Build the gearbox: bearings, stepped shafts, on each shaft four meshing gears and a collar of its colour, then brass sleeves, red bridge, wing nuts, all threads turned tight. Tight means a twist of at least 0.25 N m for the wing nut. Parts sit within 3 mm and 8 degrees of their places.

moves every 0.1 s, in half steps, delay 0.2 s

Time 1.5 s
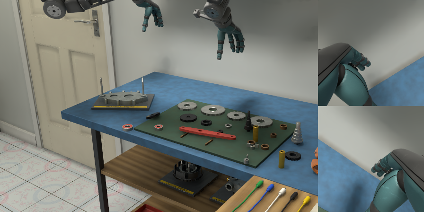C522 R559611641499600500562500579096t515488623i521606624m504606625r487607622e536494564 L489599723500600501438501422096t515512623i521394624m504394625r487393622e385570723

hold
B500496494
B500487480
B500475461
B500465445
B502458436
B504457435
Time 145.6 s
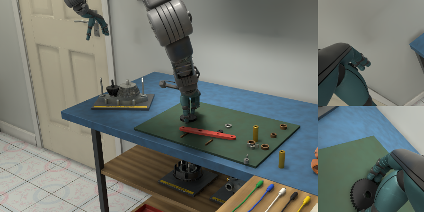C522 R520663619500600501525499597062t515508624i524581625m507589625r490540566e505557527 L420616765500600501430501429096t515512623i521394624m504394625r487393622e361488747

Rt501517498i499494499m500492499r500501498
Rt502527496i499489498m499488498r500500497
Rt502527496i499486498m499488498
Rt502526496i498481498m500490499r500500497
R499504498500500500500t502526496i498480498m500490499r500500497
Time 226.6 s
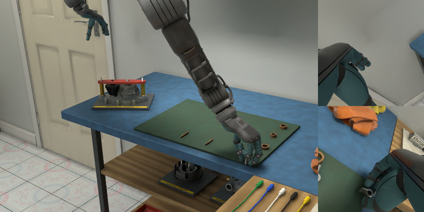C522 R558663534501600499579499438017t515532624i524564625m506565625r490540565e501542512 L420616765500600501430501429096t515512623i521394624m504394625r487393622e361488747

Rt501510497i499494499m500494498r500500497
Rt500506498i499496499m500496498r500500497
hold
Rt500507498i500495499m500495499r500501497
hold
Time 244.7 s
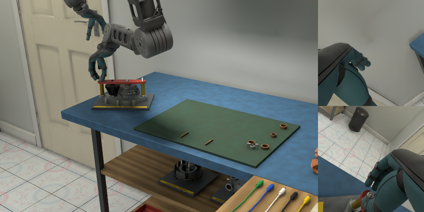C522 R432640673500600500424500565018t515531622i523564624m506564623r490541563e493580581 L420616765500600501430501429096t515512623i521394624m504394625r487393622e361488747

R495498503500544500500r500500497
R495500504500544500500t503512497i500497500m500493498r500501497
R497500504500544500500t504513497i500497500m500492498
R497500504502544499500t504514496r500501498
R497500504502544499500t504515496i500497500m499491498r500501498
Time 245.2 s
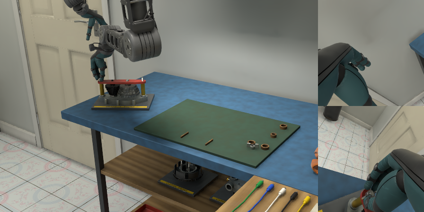C522 R432640673500600499448500585012t513533622i523558623m507563623r490541559e484581573 L420616765500600501430501429096t515512623i521394624m504394625r487393622e361488747

R497500504500544500500m499490497
R497500504500544500500t505515496r500501499
R499502503500544500500t507516495i500498499m499489496
R499502503502544499500t508517494
R499502503499546498500
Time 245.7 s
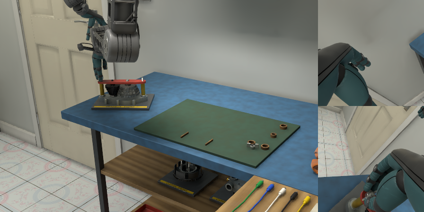C522 R431639674499600500482500598010t511533623i523555623m507563625r490543556e469580566 L420616765500600501430501429096t515512623i521394624m504394625r487393622e361488747

R499502503499546498500t509517495m498488496
R502502504500546500500
R502502504500544500500t507518494i500499500m498489496
R501502502499542498500
R503504501499532498500
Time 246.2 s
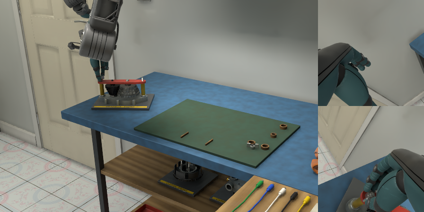C522 R431639674498600500519500598010t510533623i523553622m507564625r490543556e452576563 L420616765500600501430501429096t515512623i521394624m504394625r487393622e361488747

R504504500499522498500t509516495m498488496
R507502501499518498500t510515496e490498507
R506502499499518498500i500501501m498489497
R506504499500518500500t510514497e502502508
R506504499500516500500t511513497i500501501e507504510
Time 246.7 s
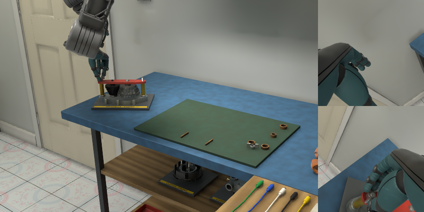C522 R431639675499600500539500592010t505534623i523552622m508565626r490543556e443573564 L420616765500600501430501429096t515512623i521394624m504394625r487393622e361488747

R507504501497516499500t511512498i500501501m498489497e508504512
R506504499497518499500t511510499i500502501m498491498e503504512
R506504499497518499500t511508499i500503501m498492498
R507504497499518498500t511507500i500503501m498493498e504504509
R507504497497518499500t512506500i501503501m498494498r500499501e508504512
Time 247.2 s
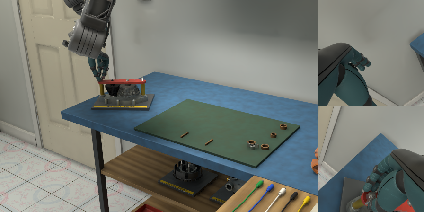C522 R431639675499600501550500587012t504532623i523555624m508564626r490543556e444574566 L420616765500600501430501429096t515512623i521394624m504394625r487393622e361488747

R507504497497518499500t512505500r500499503e508504512
R507504497497518499500t512505500i501502500m498495498r500499504e503502512
R506504495499518498500t512504500r500499504e503504512
R502500499500500500500r500499503e500500500
Rm498495499r500499503
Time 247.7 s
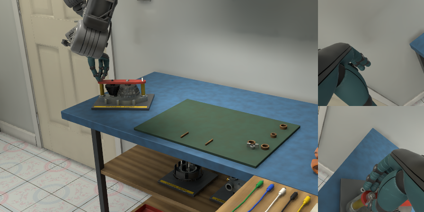C522 R431639676499600501559500581015t503531623i524558625m508564626r490542559e445575569 L420616765500600501430501429096t515512623i521394624m504394625r487393622e361488747

hold
hold
hold
R501500497500488500500
R500500496500472500500t512503501i500502501m499497499r500500501
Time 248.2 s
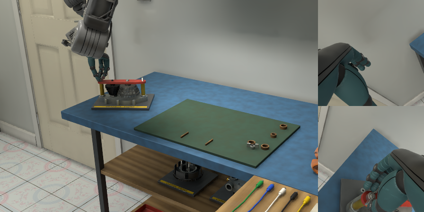C522 R431639676499600501558500581016t504530623i524559625m508564626r490541563e445575568 L420616765500600501430501429096t515512623i521394624m504394625r487393622e361488747

R499498494500456500500t511499501i500506501m499501499r500500502
R497494495498450501500t509495501i500509501m499505499r500500503
R496482497498452501500t508493501i500508500m499505499
R498466501500464500500t506494500m499504499
R498458501500480500500
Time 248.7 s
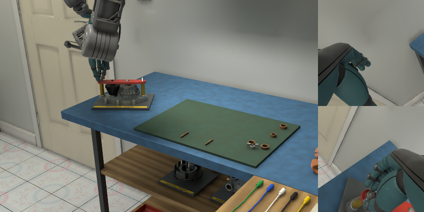C522 R431638674499600500530500595024t512527625i524566626m507567626r490540565e453577565 L420616765500600501430501429096t515512623i521394624m504394625r487393622e361488747

R500458500t500499500
R500472500t499501500
R500488500t499501500m500499500
hold
hold
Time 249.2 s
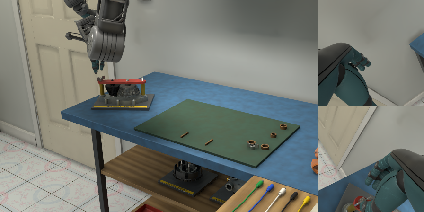C522 R430630674499600500518500598031t516523625i524569626m506570625r490541566e457578564 L420616765500600501430501429096t515512623i521394624m504394625r487393622e361488747

B501497504
B503488517
B506475536
B510463553
B511455564
B509452567
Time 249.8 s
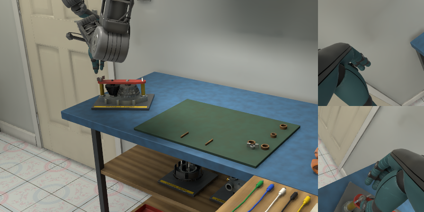C522 R431629673499600501515500599030t515524625i524569626m506569625r490541566e463578562 L418615763500600501432501427096t515512623i521394624m504394625r487393622e359488740

B506454563
B503462553
B501474537
B500488518
hold
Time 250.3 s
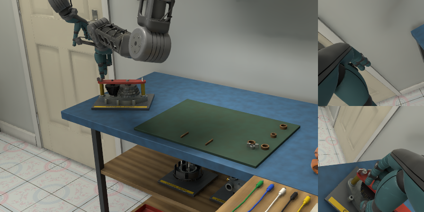C522 R439630655499600500492500600030t515524625i524569626m506569625r490541566e493578556 L405616740500600501451501413096t515512623i521394624m504394625r487393622e353488707

hold
hold
hold
hold
hold
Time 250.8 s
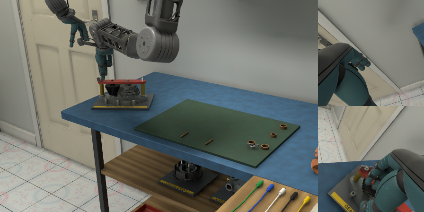C522 R439630653499600500489500599030t515524625i524569626m506569625r490541566e496578555 L403616737500600501454501411096t515512623i521394624m504394625r487393622e352488702

R525504482500488500500
R553508462500476500500
R584514440500464500500
R597516430500456500500
R606518425500450500500e669470469
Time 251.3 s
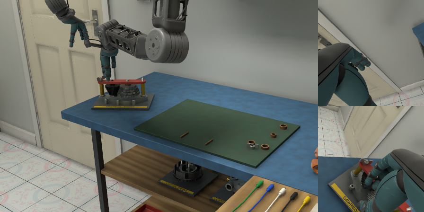C522 R446631648499600500478500598030t515524625i524569626m506569625r490541566e503578552 L403616737500600501453501411096t515512623i521394624m504394625r487393622e352488702

R610518424500450500500e672452480
R609518422498450501500
R606518421498450501500
R607518423498450501500
R607518423498450501500
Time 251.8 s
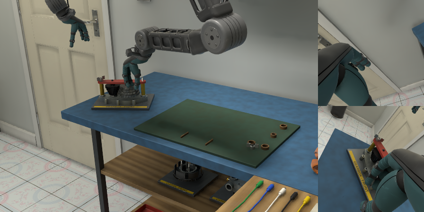C522 R472635629499600500440500580030t515524625i524569626m506569625r490541566e543569544 L403616736500600501453501411096t515512623i521394624m504394625r487393622e352488702

R607518423498450501500
R606520421498450501500
R605520423498452501500
R604518424500452500500
R602518425500452500500
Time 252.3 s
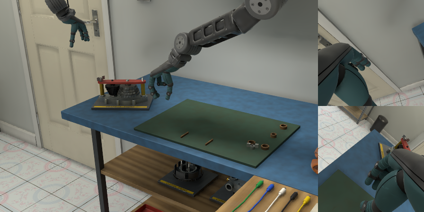C522 R499639609500600500412500547030t515524625i524569626m506569625r490541566e572546545 L403616737500600501453501411096t515512623i521394624m504394625r487393622e352488702

R601518423498452501500
R602518425499452503500
R604518424499450503500
R605518423500450500500
R605518423500450500500
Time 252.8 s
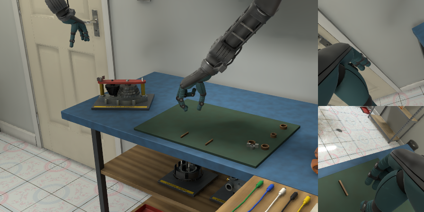C522 R525644590500600500400500508030t515524625i524569626m506569625r490541566e580529543 L403616737500600501453501411096t515512623i521394624m504394625r487393622e352488702

R606518421500450500500
R607518423500450500500
R605518423500450500500
R603518427500452500500e504494505
R577526443499462498500
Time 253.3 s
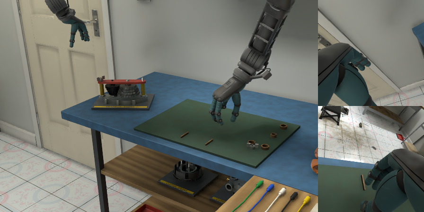C522 R552648570500600500406500466030t515524625i524569626m506569625r490541566e581523539 L403616736500600501454501411096t515512623i521394624m504394625r487393622e352488702

R548534466499474498500
R517530485499484498500
hold
R502502499
hold
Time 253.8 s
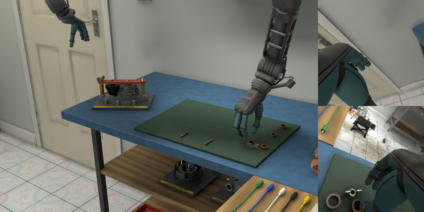C522 R566654560500600500418500443030t515524625i524569626m506569625r490541566e581525541 L403616737500600501454501411096t515512623i521394624m504394625r487393622e352488702

hold
hold
R508512483499500503500
R514524469499500507500
R511530472498500505500
R505530487
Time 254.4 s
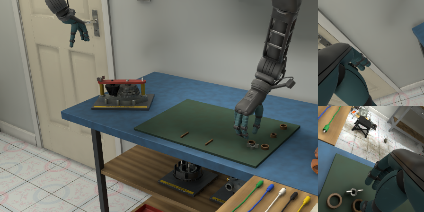C522 R567655559500600500418500443030t515524625i524569626m506569625r490541566e581526541 L403616737500600501454501411096t515512623i521394624m504394625r487393622e352488702

R501532497
R501530497
R499518498
hold
R497506499
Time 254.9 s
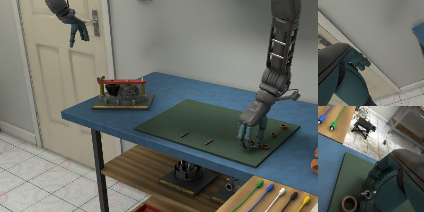C522 R568663555497600499418497443030t515524624i524569626m506569625r490541566e580532544 L403616737500600501454501411096t515512623i521394624m504394625r487393622e352488702

hold
hold
R496502502t500504500i500494500m500496500
R496498502
Ri500494500m500496500
Rt500504500i500494500m500496500
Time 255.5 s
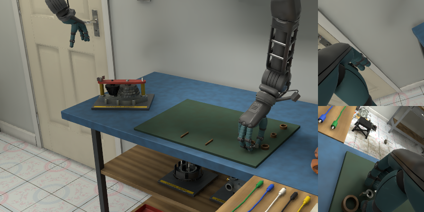C522 R568663555498600499418498443026t515526624i524566626m506567625r490541566e580532544 L403616736500600501454501411096t515512623i521394624m504394625r487393622e352488702

Rt500504500i500494500m500496500
Ri500494499m500496500
R500500500t500504500i500494499m500495500
Rt500504500i500494500m500495500
Rt500504500m500495500
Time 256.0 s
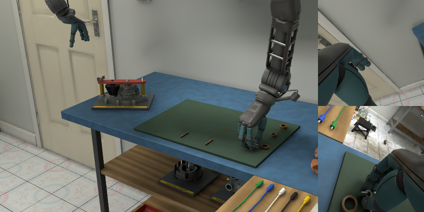C522 R568663555498600499418498443012t515532624i524557625m506561625r490541566e580532544 L403616737500600501454501411096t515512623i521394624m504394625r487393622e352488702

Rt500502499i499499499m500499499
Rt501509497i498497498m500497498r500500498
Rt502516495i498495497m500494497r500500497
Rt502518494i498492497m500492497
Rm499491496r500500497
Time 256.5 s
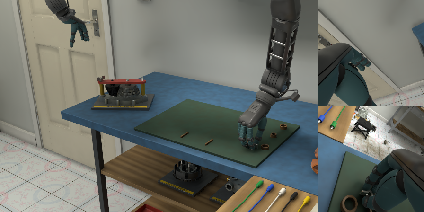C522 R568663555498600499418498443008t515534624i524555625m506558625r490541565e580532544 L403616737500600501454501411096t515512623i521394624m504394625r487393622e352488702

Rt501513496m499492497r500500497
R499484503t501512496i499493497m499493497
R494456507r500500497
R480438527
R454442557
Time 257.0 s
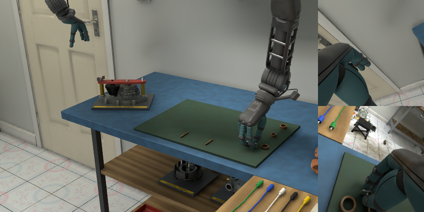C522 R568661556498600499418497443006t515535624i524555625m506558625r490541561e580531544 L403616737500600501454501411096t515512623i521394624m504394625r487393622e352488702

R430456586501498502500t501513496r500501498
R419468600r500501498e509510529
R417474601e509522542
R417476601r500501498
R417476601500498500500
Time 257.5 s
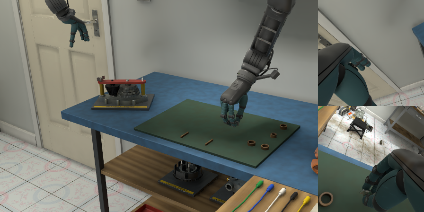C522 R556649571497600500418497442006t515535624i524554625m505558625r490541558e582526543 L403616737500600501454501411096t515512623i521394624m504394625r487393622e352488702

R417476601
R418476603
R419478600e497540577
R419478600
R419476600501498502500
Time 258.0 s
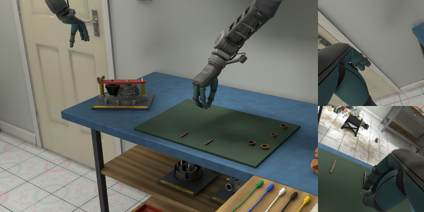C522 R533643599497600499419497441006t515535624i524554625m505558625r490542556e582535557 L403616736500600501454501411096t515512623i521394624m504394625r487393622e352488702

R417476601
R417476601
R417476601500498500500e468534600
R417476601e462528602
R418476603e455526601
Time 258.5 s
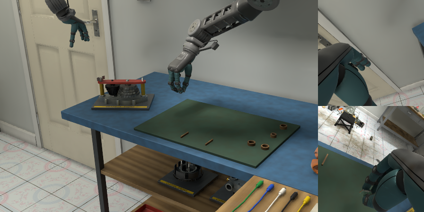C522 R512637624496600499420497441006t515535624i524554625m505558625r490542556e578545578 L403616737500600501454501411096t515512623i521394624m504394625r487393622e352488702

R419476600e447524598
R419474600e440518597
R417474601501498502500e433512596
R419480600t500513496r500501500
R420490598
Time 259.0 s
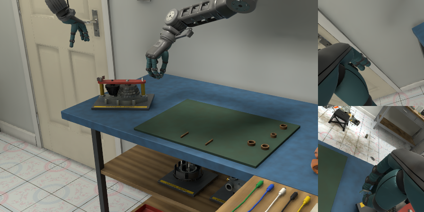C522 R491631650497600499420497440006t515535624i524554625m505558625r490542556e567551603 L403616736500600501454501411096t515512623i521394624m504394625r487393622e352488702

R438508578
R463532544t500515495i498493498m500492496
R488538512t501517493i498492497m500491495
R500524500t501518493m500490495
R500506500502498499500t501516494m500491496
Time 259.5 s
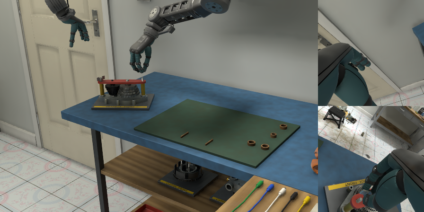C522 R477633668496600499421496439006t514535624i524554625m506558625r490543556e548554622 L403616737500600501454501411096t515512623i521394624m504394625r487393622e352488702

Rt500512496i498495498m500493497
hold
hold
R500506500
R499514498499500498500
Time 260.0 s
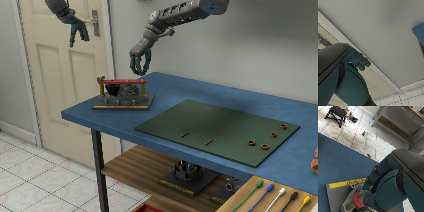C522 R476634668496600499421497438006t514535624i524554625m506558625r490543556e546555622 L403616736500600501454501411096t515512623i521394624m504394625r487393622e352488702

R499518498
R499518498
R500518500
R499518498500504500500t501513496i499494498
R498512501500516500500t501512496
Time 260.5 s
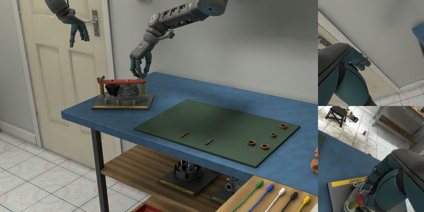C522 R477638668497600499421497439006t514535624i524554625m506558625r490543556e545556622 L403616737500600501454501411096t515512623i521394624m504394625r487393622e352488702

R497504499500532500500t502515495i498494498
R497504499500540500500t502517494i498493497m500492496e528506471
R497504499501542502500t502519493i498492497m500491496
R497504499501542502500
R499504498500540500500i498493497
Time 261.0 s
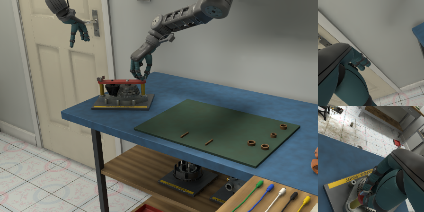C522 R477639668497600499410497456006t514534624i523553625m506557624r490543556e547558618 L403616736500600501454501411096t515512623i521394624m504394625r487393622e352488702

R498504501500528500500
hold
hold
hold
R498500501
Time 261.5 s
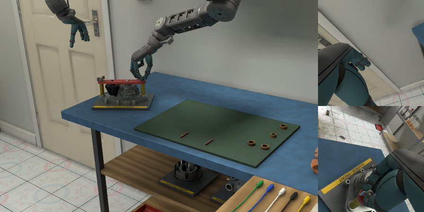C522 R477639668497600500403497478006t513534624i523553625m507558625r490543556e552559612 L403616736500600501454501411096t515512623i521394624m504394625r487393622e352488702

Rt504519493
hold
hold
R500500500
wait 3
Rt503513496i499495498m499493497
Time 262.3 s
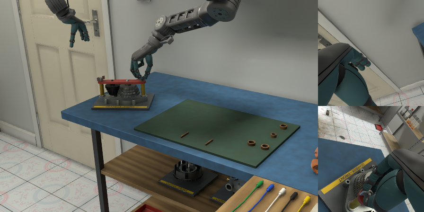C522 R477639668497600500403497478006t514534624i524554625m507558625r490543556e552559611 L403616736500600501454501411096t515512623i521394624m504394625r487393622e352488702

Rt501504499i500498499m500498499
Rt500499500i500501500m500501500
Rt500497500i500503500m500503500
Rt500495500i500507500m500505500
Rt501486500i501516500m500515500r500498505
Rt501489500i500517500m500512500r500499505
Rt501493500i500511500r500499505
Rm500501500r500499505
Rr500499505
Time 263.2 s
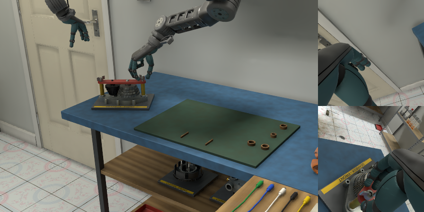C522 R477639668497600500403497478032t514522624i524568625m507571625r490542559e552559611 L403616737500600501454501411096t515512623i521394624m504394625r487393622e352488702

Rr500499504
hold
R498500501
R489502501500500496500
R483502497499500494500
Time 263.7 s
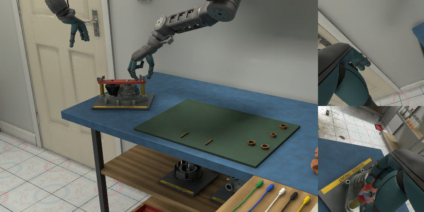C522 R477639668497600500403497478036t515521624i524572625m507572625r490541566e552559611 L403616737500600501454501411096t515512623i521394624m504394625r487393622e352488702

R483502484499502494500
R489502472499506498500
R483502468500508500500
R471500476500508500500t501501500
R459500488500506500500t503503500
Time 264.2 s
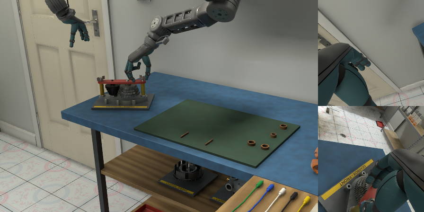C522 R474639665500600500402500481038t513519624i524572625m507572625r490541566e552559611 L403616737500600501454501411096t515512623i521394624m504394625r487393622e352488702

R460500504500506500500t503505500
R465500519500506500500t502507500
R473498531501506502500i500500501
R488498539501508502500t499507499
R504498540500508500500
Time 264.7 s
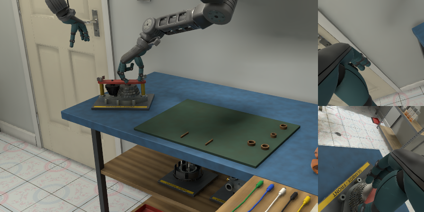C522 R466640664501600500401501486038t517519625i524572625m507572625r490541566e549561611 L403616736500600501454501411096t515512623i521394624m504394625r487393622e352488702

R520500537500506500500t496503500
R531500527500506500500t495500500
R541502512500506500500t495498500
R543502497502506499500t496495500i499498499
R541504485501506497500t497493501i498493499e534492477
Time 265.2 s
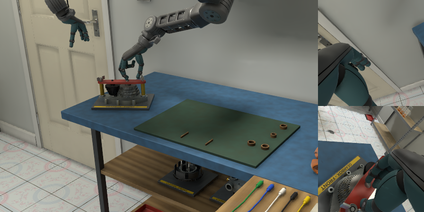C522 R467639672499600500400499492031t516528624i525576626m507572625r490541566e546561614 L403616736500600501454501411096t515512623i521394624m504394625r487393622e352488702

R535504475501508497500t498492501i498490498e535494475
R514504465499508498500t501491501i500498499
R496502460498508501500t503492501i500501500
R480502467498506501500t505495501
R469502477500506500500t507498501
